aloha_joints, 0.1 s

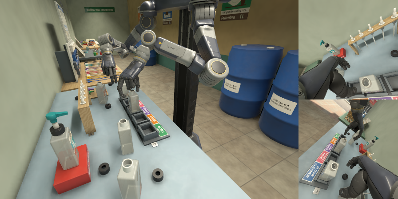R joints 52 50 -77 103 68 -75 -26, 445 -101 955, 0 0 -100, 41 91 0, 72, tips 14 3 124, 24 90 125, 6 90 125, -10 40 62, -21 40 55. L joints 47 46 -79 113 21 -90 50, 478 143 961, -1 0 -100, -100 -5 1, 63, tips 15 -8 125, 24 -86 126, 6 -86 125, -10 -41 63, -22 -40 56. Torso joints 630. Base. Camera 759 663 1222, -53 -71 -46, -79 62 -5
[0.814, 0.811, -1.386, 1.965, 0.365, -1.573, 0.871, 0.66, 0.015, -0.008, 0.125, 0.024, -0.086, 0.126, 0.006, -0.086, 0.125, -0.010, -0.041, 0.063, -0.022, -0.040, 0.056, 0.913, 0.880, -1.339, 1.799, 1.192, -1.305, -0.451, 0.75, 0.014, 0.003, 0.124, 0.024, 0.090, 0.125, 0.006, 0.090, 0.125, -0.010, 0.040, 0.062, -0.021, 0.040, 0.055, 0.630, 0.000, 0.000, 0.000]

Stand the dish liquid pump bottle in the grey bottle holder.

[0.726, 0.851, -1.271, 1.822, 0.276, -1.692, 1.078, 0.71, 0.015, -0.005, 0.125, 0.024, -0.088, 0.126, 0.006, -0.089, 0.125, -0.010, -0.041, 0.065, -0.022, -0.040, 0.058, 0.913, 0.907, -1.282, 1.689, 1.152, -1.267, -0.387, 0.77, 0.015, 0.002, 0.124, 0.024, 0.092, 0.125, 0.006, 0.091, 0.125, -0.010, 0.040, 0.063, -0.021, 0.039, 0.057, 0.631, 0.000, 0.000, 0.000]
